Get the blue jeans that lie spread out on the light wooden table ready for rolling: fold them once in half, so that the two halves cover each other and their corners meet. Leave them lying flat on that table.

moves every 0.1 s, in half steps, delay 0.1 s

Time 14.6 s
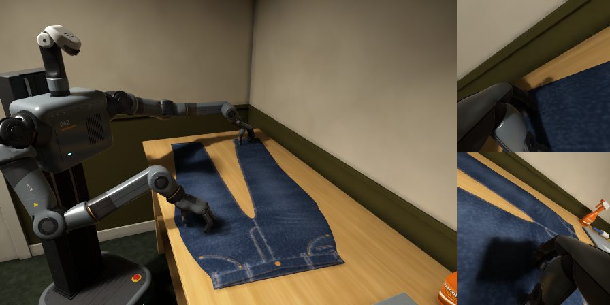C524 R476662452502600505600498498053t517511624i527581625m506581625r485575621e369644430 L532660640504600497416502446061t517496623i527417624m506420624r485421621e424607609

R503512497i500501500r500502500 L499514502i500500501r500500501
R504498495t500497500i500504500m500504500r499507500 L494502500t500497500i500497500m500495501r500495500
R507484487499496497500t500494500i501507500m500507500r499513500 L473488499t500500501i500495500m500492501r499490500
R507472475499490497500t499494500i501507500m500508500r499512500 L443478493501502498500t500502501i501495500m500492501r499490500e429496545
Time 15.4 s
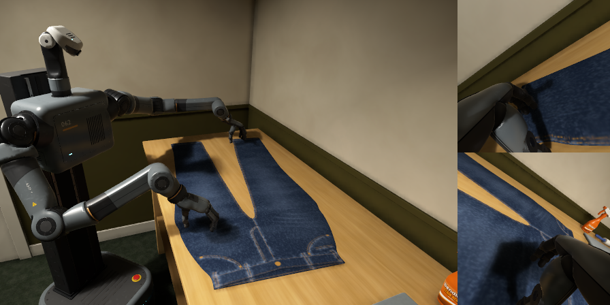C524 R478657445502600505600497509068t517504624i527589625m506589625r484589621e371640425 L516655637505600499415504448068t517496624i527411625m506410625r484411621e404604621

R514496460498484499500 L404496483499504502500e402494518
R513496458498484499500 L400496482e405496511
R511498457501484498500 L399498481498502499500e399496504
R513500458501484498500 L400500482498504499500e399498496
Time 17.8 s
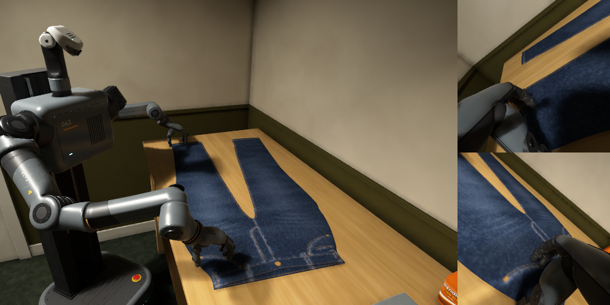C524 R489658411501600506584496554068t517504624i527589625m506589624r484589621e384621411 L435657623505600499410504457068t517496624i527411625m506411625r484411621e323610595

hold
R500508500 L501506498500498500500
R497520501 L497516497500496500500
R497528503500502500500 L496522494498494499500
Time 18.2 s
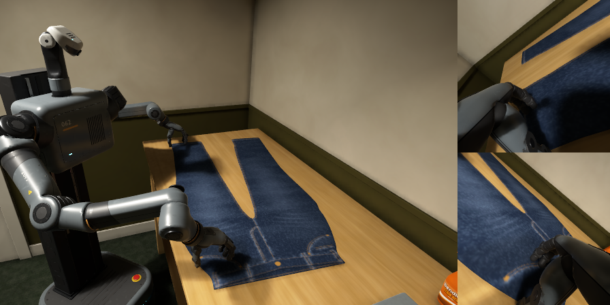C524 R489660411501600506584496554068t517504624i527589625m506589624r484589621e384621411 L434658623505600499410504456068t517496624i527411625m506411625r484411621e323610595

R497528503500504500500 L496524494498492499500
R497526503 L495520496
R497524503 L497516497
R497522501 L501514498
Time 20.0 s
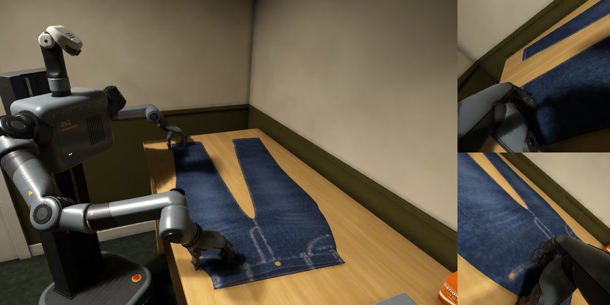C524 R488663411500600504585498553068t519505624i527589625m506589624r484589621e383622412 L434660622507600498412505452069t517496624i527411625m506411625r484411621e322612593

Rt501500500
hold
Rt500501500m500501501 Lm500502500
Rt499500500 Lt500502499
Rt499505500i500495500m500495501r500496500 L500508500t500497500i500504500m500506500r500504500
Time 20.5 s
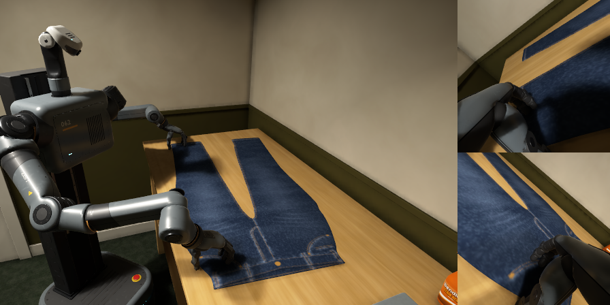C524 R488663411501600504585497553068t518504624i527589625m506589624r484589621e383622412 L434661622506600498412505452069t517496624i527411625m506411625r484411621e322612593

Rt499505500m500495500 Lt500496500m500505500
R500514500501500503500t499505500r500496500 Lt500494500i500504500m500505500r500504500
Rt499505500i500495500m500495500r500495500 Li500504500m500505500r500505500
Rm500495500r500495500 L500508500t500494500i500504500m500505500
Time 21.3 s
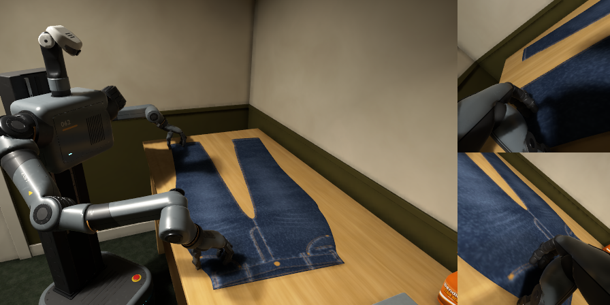C524 R488663412501600505585497553060t517508623i527581625m506586624r485579621e383622412 L433661622506600498412505452057t517493623i526421625m506418624r485421621e322612593

Ri500495500m500495500r500495500 Li499505500r500505500
Rt500506500r500495500 Lt500494500i500505500m500505500r501506500
Rt500506500i500495500m500495500r501494500 Lt500494500i500504500r501506499
Ri500495500r501494500 Li500505500m500504501r501506499
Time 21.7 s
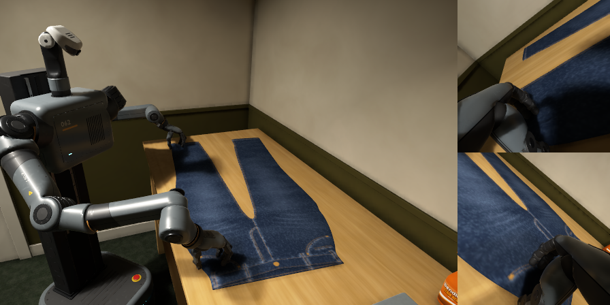C524 R488663412501600505585497553055t517510623i526579625m506584624r485573621e383622412 L433661622506600498413505452049t517489623i526426625m506422624r485428621e322612593

Rt500506500i499494499m500495500r501494500 Lt500494500i500505500m500504500r501506500
Rm500495500r501494500 Lt500494500i500505500m500504500
Rt500506500i499494500r501494500 Lt500494500i499506499m500505500r500505500
Rm500500501r501494500 Lr501506500
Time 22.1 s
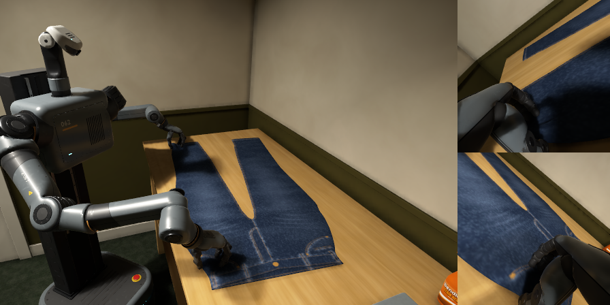C524 R488663412501600505585497553049t516512623i526575624m506582624r486565621e383622412 L433661622506600498413505452041t517486623i526430625m506426624r486434621e322612593

R498516499t500506500i500496500r501494500 L500510500t500494500i499505500m500504500r501506500
Rt500506500i499494500r501494500 Lt500494500m500504500r500506500
Rr501494499 L502508501t500494500i500504500m500504501r501506500
Rt501506500i500496500r501493499 Lt500494500i499506500m500504501r501506500
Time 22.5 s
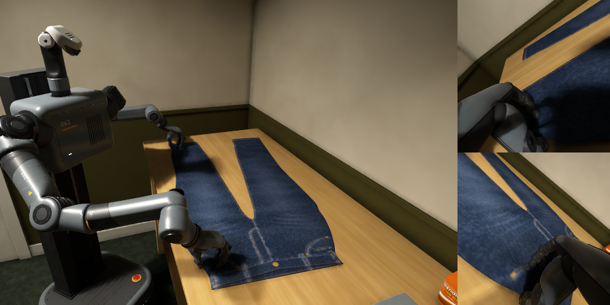C524 R488663412501600505585496553046t516516624i526574625m506582625r486558622e383622412 L433661622506600498413505452034t517482624i525434625m506430624r486441621e323612593

Rt501506500i500498499r501494499 Lt500494500i499506500m500504500r501506499
Rt500506500m500501500r500494500 Lt500494500i499506500m500505500r501507499
Rt500507500r500495500 L498510499t500493500i499507499m500505500r501507499
Rt500507500i500498500r500495500 Lt500493500i500503499m500504500
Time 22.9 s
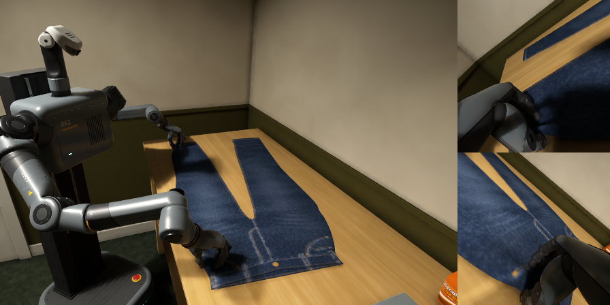C524 R488663412501600505585497553043t516518624i526574625m506582625r487551621e383622412 L434660622507600498413505452024t517477624i525438626m506435624r487447621e323612593

R498516499t500508500i500499500 Lt500493500m500505500r500504500
Lt500492499m500505500
Rt500509499 Lt500497499m500505500
Rt500510499 Lt501489498i500505499m500502499r499493500
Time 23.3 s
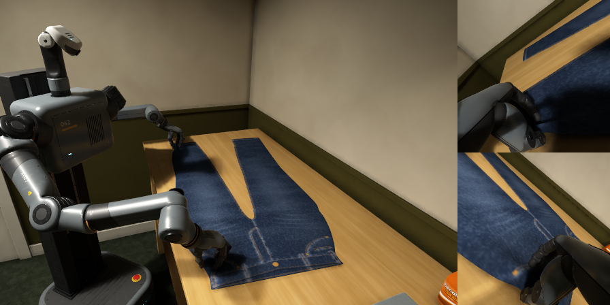C524 R488663411501600505585497553042t516521625i526575625m506583625r487548621e383622412 L433660622507600498413505452018t516473624i525440625m506438625r487452621e323612593

Lt502479494i499510497m500505498r499493500
Lt503470490i499514495m500508497
Rt500508499 Lt504473490i499512495m500509497r500498500
R500516500t500503499r500502500 Lt504475490
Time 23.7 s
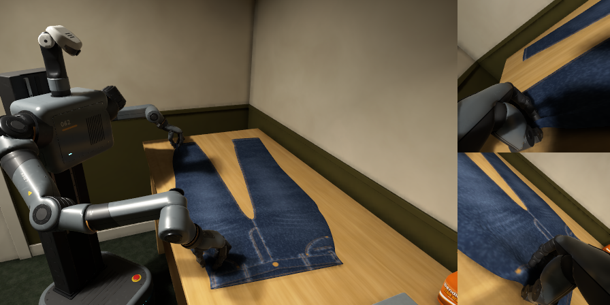C524 R488663411501600505585497553038t517525624i526575625m506583625r487548621e383622412 L433661622507600498413505452007t516466623i524445623m506439624r487446621e323612593

Rt501512497i499493498m500497499r498524500 Li499512495r500501500
Rt502521494i499488498m500494499 Lt504475490i499513495m500508498
R498514499t503528490i499483496m500491499 Lr500502500
Rm500492499 L500510500
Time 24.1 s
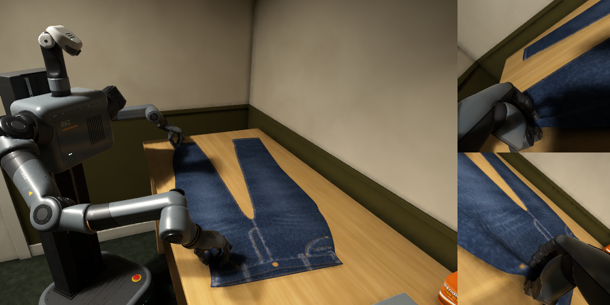C524 R489663412501600505585496553021t518538621i526570624m506581624r486566621e383622412 L434661622506600498413505452006t515465623i524445624m506441624r487446621e322612593

Rt501514494i499488497m500492499r500501500 Li499514494m500508497r500502500
R499514497 Lt505474489
R497512497t502513495i499488497m500494499
Ri499487497r500498500
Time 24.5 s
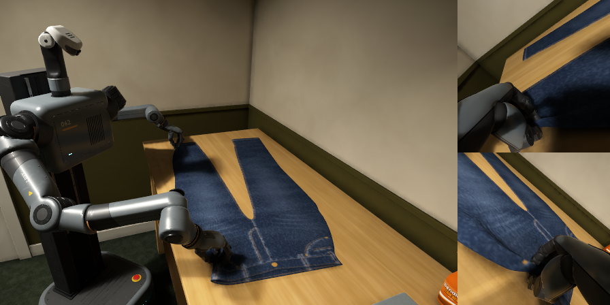C524 R488663412501600505585496553011t517544619i525567624m506575623r485571621e383623412 L433661622506600498413505452003t515465623i524445624m506445623r487447622e322612593

Rt502513495m500496500r500497500
R498512499t502514494i499485496m500497500
Rr500496500 Lm500505498r500502499
Rt502515494m500498500
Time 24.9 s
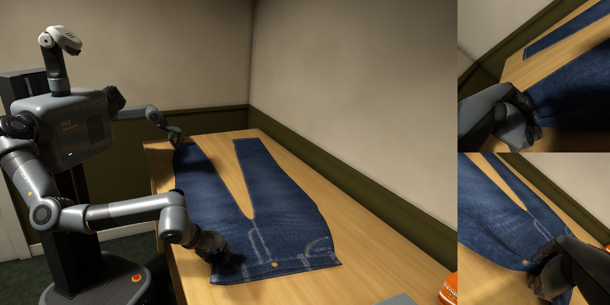C524 R488663412501600505585496553008t517545620i525568624m506570623r485570621e383623412 L433661622506600498413505452003t515465623i524445624m506445623r487447621e322612593

R501504498497500501500i499484496 L502506501501498503500i499515494
R501492496496500499500t502515493r500497499 L504502501504496506500
R491476497498506493500t502516492i499483495m500498499r500496499 L504494508507492505500
R477462500502512488500m500497499 L502482518506488500500t505473489r500502500
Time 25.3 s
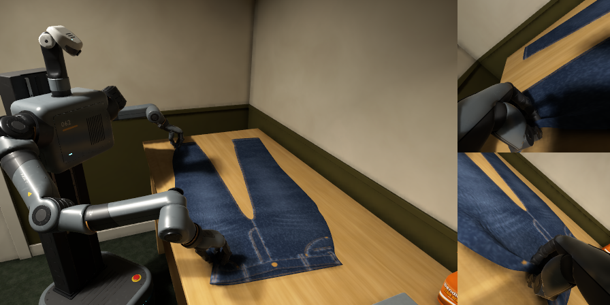C524 R488661411503600504585496552007t517545620i525567625m506569623r486568621e382623412 L434660622504600500414504450003t515465623i524446624m506445623r487447621e323612593

R454466505504514489500 L499474527505490498500
R437476511503512491500 L497474533506494496500
R427484514505512491500 L496478537504494495500i499515494m500505498r500503499e502510494
R424486518505514491500 L499478540504494495500e509528486
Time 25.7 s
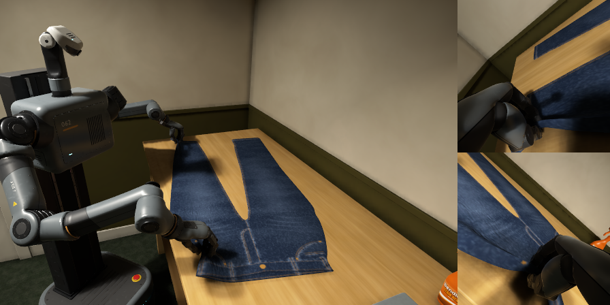C524 R478655413512599505589487543006t517545620i525567625m506569623r486568621e369631409 L434655628507600505417508444003t515465623i524446624m506445623r487447622e324612594

R419484518506516489500 L505476540504494495500m500506498e512524496
R417482519505516487500 L511474540506496494500t505473489e514510509
R414482522505516487500 L518472540507498492500i499516494e515504518
R414480522505516485500t503516493 L524468540507500492500t505472489r500503499e519502524
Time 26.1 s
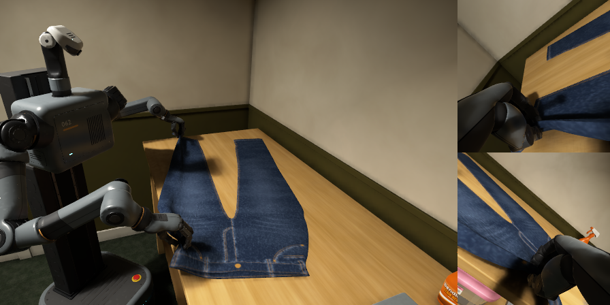C524 R460651418522597507592477531006t517545620i525567625m506569623r486568621e349641412 L436650637511599508420514442003t515465623i524446624m506446623r487448622e326616594

R425476520506516483500 L531466539507502492500i499516493
R443468518507518481500 L538466537508504490500t506471488m500506497r500503499
R489456513506516483500i499483495r500496500 L545468529508506490500i499516493r500503499
R537448509503512486500 L548470519506508494500m500507497
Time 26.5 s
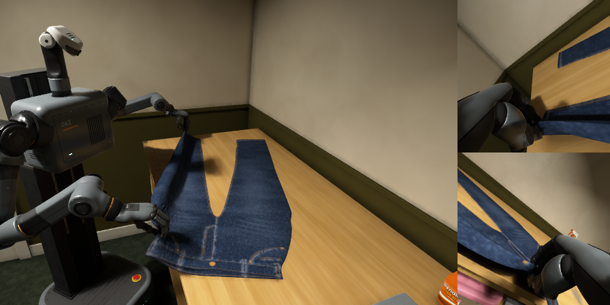C524 R447645422536593507591463517006t516545621i525567625m506569623r486567621e330648420 L444642645518598512420522445002t515465624i524446625m506446623r487449622e331616600

R570450506501508490500t503517492i499483495 L547478510504508495500
R584458502500506494500i499483495m500497500r500497499 L539486503504508495500t505471488
R589462500500506494500 L529492497503506497500
R588466497i499482495r500497499 L524494493503504497500e518508509
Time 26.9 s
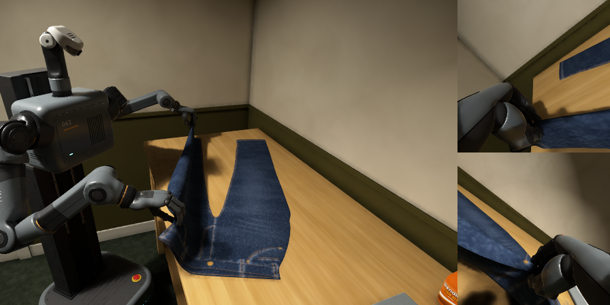C524 R462635424542590506590457512006t516545621i525566625m506568623r486566622e342648421 L454638646522597514417526450002t515465624i524446625m506446624r487450621e338616606

R576472495499504496500t504518491m500497499r500497499 L519498494i499517493e516512503
R561480494i499482494 L515500495501502498500
R536488494499502496500t504519491m500497499r500496499 L507500498
R512494496 Lt505470488r500503499
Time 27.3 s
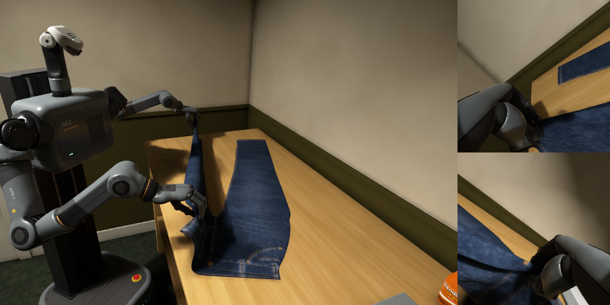C524 R477630424544590506589455510005t516545621i525565625m506568623r486566622e358644420 L458637645524596514417528452002t515465624i524446625m506446624r487450621e341617607

hold
R501498496m500497499
L497502501502500501500i499518492m500507497
hold
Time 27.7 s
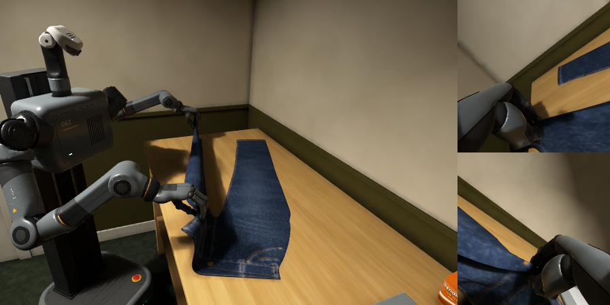C524 R477629424545589506589454510005t516545621i525565625m506567623r486565621e359644420 L458637645524596514417528452002t515465624i524446625m506446624r487450621e341617607

Lt505470487
L497500501
hold
hold
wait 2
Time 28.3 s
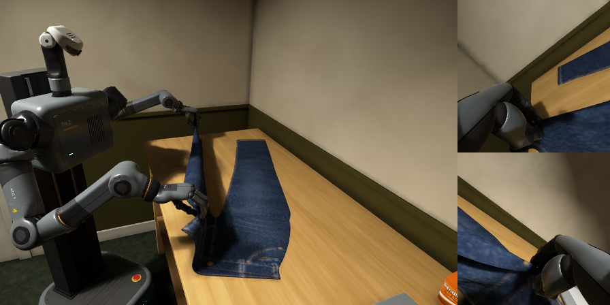C524 R477629424545589505588454510005t516545621i525565625m506567623r486565621e359644420 L458637645524596514417528452002t515465624i524446625m506446624r487450621e341617607

hold
hold
hold
R509494493500504500500 L519498500501504496500
R516490491501510498500 L543496498503508492500
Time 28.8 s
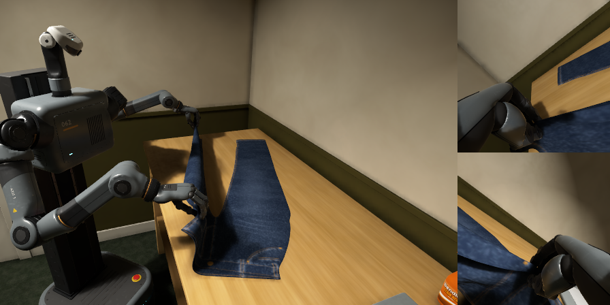C524 R477629424545589506588454510005t516545621i525565625m506567623r486565621e359644420 L458637645524596514417528452002t515465624i524446625m506446624r487450621e341617607

R527488490499514497500 L566498498506512489500
R536488489499516496500 L584498498507514487500
R540490489499518496500 L592496497507514486500e558494533
R545492488498520495500 L594498497508516484500e554474540
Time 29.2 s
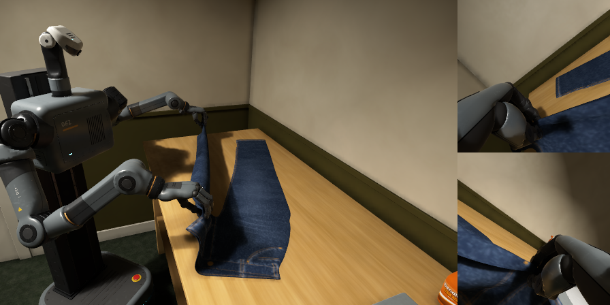C524 R482627423547588502588453502005t516545621i525565625m506567623r486565621e363643422 L472636644532594514415535460002t515465624i524446625m506446624r487450621e350619612

R549494488499520496500 L594500497508516484500e557458543
R553498489499518496500e538482511 L594502499507516486500e561444545
R561504490499514497500e539474497 L597504501505518485500e570422548
R565512491498512499500e541470491 L593504501505516487500e579394545
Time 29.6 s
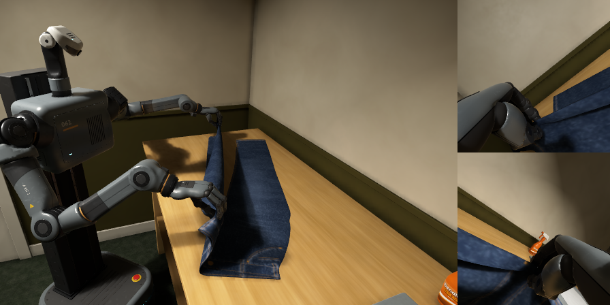C524 R493626421549587495586451490005t516544621i525565625m506567623r486565621e371641426 L493635643544589513416546473002t516465624i524446625m506446624r487450621e363610621

R553512493498510499500e533472491 L570504506503510491500e575384535
R539510493498508499500e524480493 L546500514505504493500e574358518
R530508494499506497500e521486501 L533504508505504493500
R528508493501506498500e520486503 L534510499502508494500e574420490
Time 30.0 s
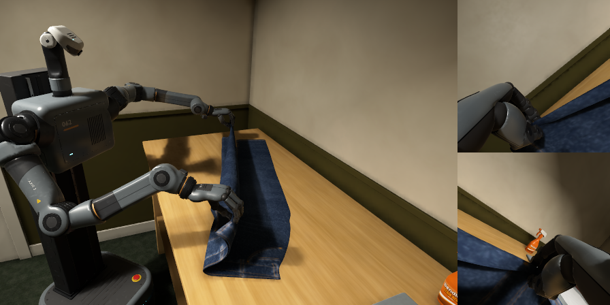C524 R504629421549587491586451484005t516544621i525565625m506567623r486565621e378636424 L510636643552585511417553481002t516464624i524446625m506446624r487451621e380584628

R532512494500506500500e522482499 L538510505499508496500e567450485
R538518494498506499500e524478498 L545516505501508496500e565484485
R540524495498508499500e526480505 L551518505502508494500e565504483
R539526497500508500500e527478507 L555518507502508494500e566514481
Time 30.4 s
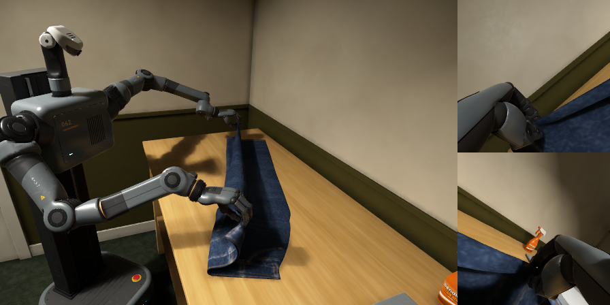C524 R511632420549587490585450481005t515544621i525564625m506567623r486565621e382632425 L519638641556583508418556487002t516464624i524446625m506446624r487451621e396572626

R535530497500506500500e525478502 L549520507502506494500
R529532495498506499500e520480498 L543524505504506495500
R527532495498506499500e519480500 L540528501503506497500
R528536493500506500500e521478501 L542532500501506496500
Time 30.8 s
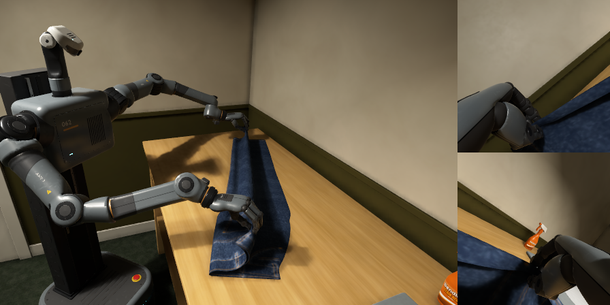C524 R519639421548587487584450477005t515544621i525564625m506567623r486565622e387628425 L531642642560580505421560492002t516464624i524446625m506446624r487451621e408577622

R527550488500506500500e522478504 L548544496502508494500
R525556483500506500500e521482514 L549550492502508494500
R521556482500506500500e519488524 L544550490501506496500e556554462
R514546484 L531542490503504499500e549538464
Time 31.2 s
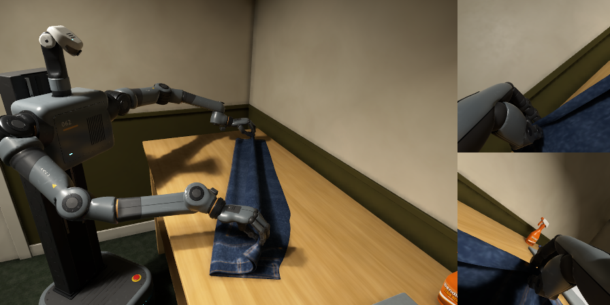C524 R524649420548587486583450474005t515544621i525564625m506567623r486565622e392624427 L541650641564577502423564497002t517464624i524446626m506446624r487451621e418589617

R507534487 L519528494503502499500
R501518490 L508518496
R499508491r500495498
L500506500
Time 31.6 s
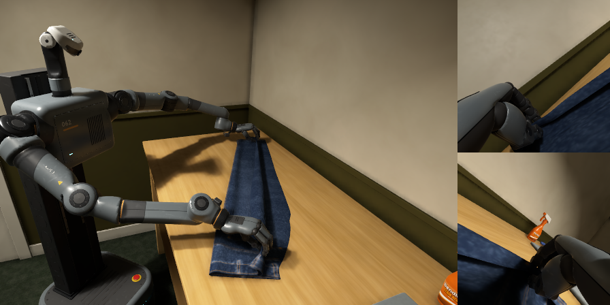C524 R526657419548586485582450473005t515544621i525564625m506567623r486565622e394623431 L546656640565576501424565499002t517464624i524446626m506446624r487451621e426596611

R499502491499502502500
hold
hold
hold
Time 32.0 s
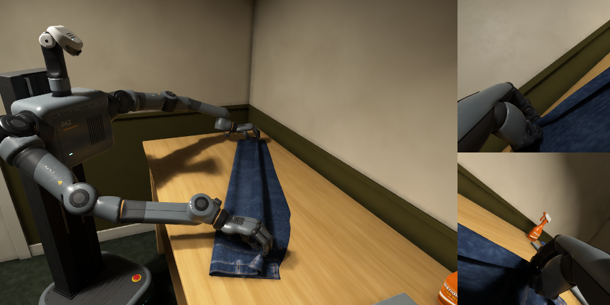C524 R526657419548587485582450473005t515544621i525565625m506567623r486564621e394623431 L547656639565576501424565499002t517464624i524446626m506446624r487451621e426596611

hold
L498506499
hold
hold
hold
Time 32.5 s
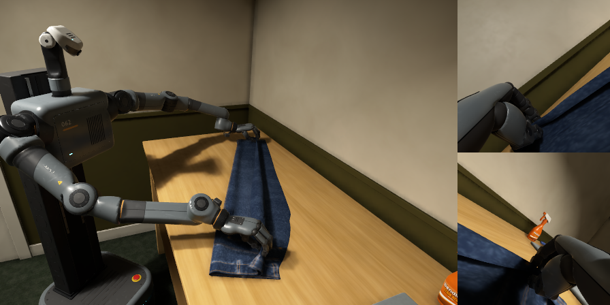C524 R526657419548587485582450473005t515544621i525565625m506567623r486564621e394623431 L546656639565576501424565499002t517464624i524446626m506446624r487451621e426596611

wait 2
R501500490t504514494i499487496m500501500r500499499 L500504500t503477491i499513495m500503498r500497501
R503498491t502493501i500502499m500509501r499509500 L503502499t501499499i501493500m500488501r499486502
R503498491t502470503i502517500m500516502r499513501 L503502499t500523501i502474500m500474501r497468501
R503498491t502469502i502520500m500516501r498517500 L502500501t500529500i503472499m500477500r497467500e513496494
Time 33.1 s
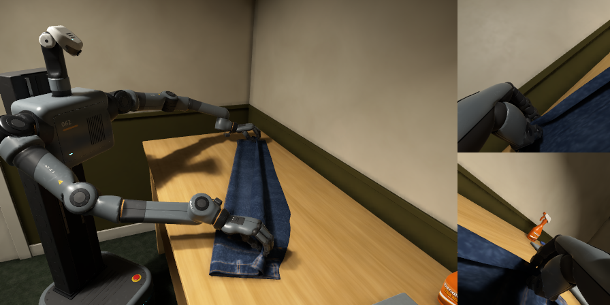C524 R526657418548587485582450473013t516539622i525566625m506572624r485570621e394622431 L547656639565576501424565499008t517464623i525441626m506439625r486442623e426596611

R504496495498502499500t500470500i502518500m500511500r499515500 L503498499500502500500t500531499r498479498
R504496499t500485499i501508500 L503500499t500527497i501489498m500489499
R504496501t499494500r500504500 L503506499t500523497i500496499r500497498
R506496502t500498500 L500508500t500520498m500495500
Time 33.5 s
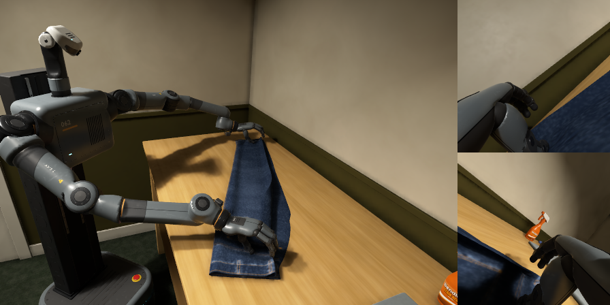C524 R527656417548586484582450472062t517508623i527586625m506586624r484586621e395621431 L548654639565576501424565499056t517488623i527415624m506416625r484415622e428595609

R506496502 L500508500t499518498r500499500
R504494501 L500506500
R502484501 L500498500e500488500
R499470502 L497482501t499512499e498474506
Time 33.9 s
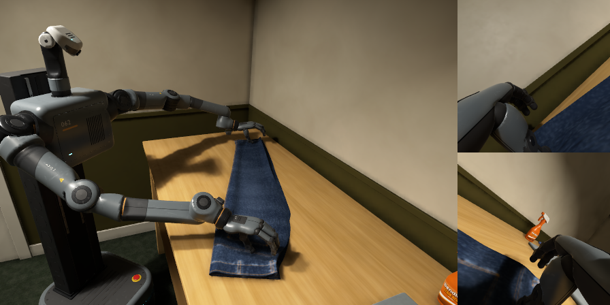C524 R528655417548587484582450472063t517507623i527586625m506586624r484587621e396620432 L548653639565576501424565499066t518496622i527414624m506413625r484414621e429594609

R494450500 L495458496t498508499
R485432499 L487434493t499502500
R469424504 L472422488t500491502
R453424507 L458422481500500500500t501488502
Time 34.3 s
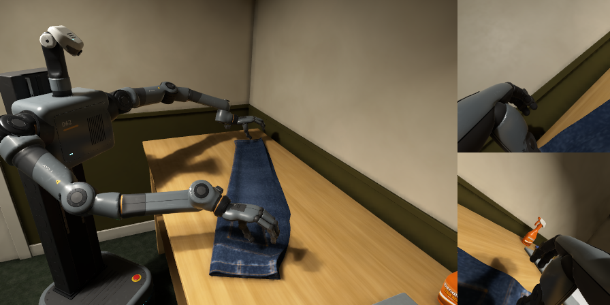C524 R526643417548586484582450472063t517507623i527586625m506586624r484587621e394621428 L547642639565576501424565499075t516505621i527414624m506413625r484414621e426585613

R439428510 L444428472
R427438514e455524459 L433436461t500494501
R414448514 L425448454
R406458513 L419456452
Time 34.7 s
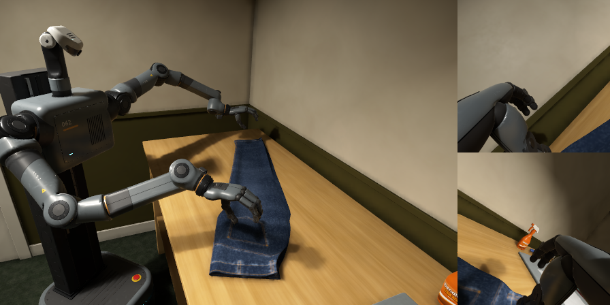C524 R512628420548586484582449472063t517507623i527586625m506586624r484587621e386625419 L534627632564577501423564500063t517493624i527414624m506413625r484414621e415563616

R404468513 L412464454
R405476517 L410472460e471416456
R423484515 L428484470
R447494511 L452492479
